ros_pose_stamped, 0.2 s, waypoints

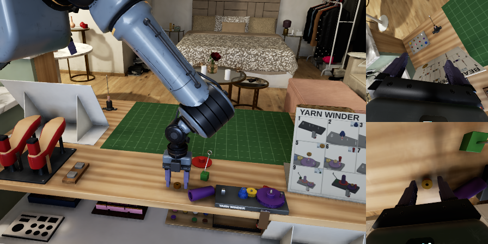R 322 -296 19, 0 0 -100, 28 -96 0, 53. L 533 336 411, 51 24 -82, -34 -83 -45, 94. Base. Camera -446 -650 661, 83 36 -43, 41 -91 2
right_pose: {position: {x: 0.3221, y: -0.2957, z: 0.0194}, orientation: {x: 0.990, y: 0.139, z: -0.002, w: 0.002}}
right_gripper: {position: 0.0528}
left_pose: {position: {x: 0.5326, y: 0.3356, z: 0.4108}, orientation: {x: -0.928, y: 0.228, z: -0.231, w: 0.184}}
left_gripper: {position: 0.0940}
base: {forward: 0.0000, left: 0.0000, turn_left: 0.000}

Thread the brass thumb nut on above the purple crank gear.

right_pose: {position: {x: 0.3220, y: -0.2961, z: 0.0176}, orientation: {x: 0.990, y: 0.140, z: 0.002, w: -0.001}}
right_gripper: {position: 0.0128}
left_pose: {position: {x: 0.5324, y: 0.3355, z: 0.4107}, orientation: {x: -0.928, y: 0.229, z: -0.231, w: 0.184}}
base: {forward: -0.0001, left: 0.0001, turn_left: 0.000}
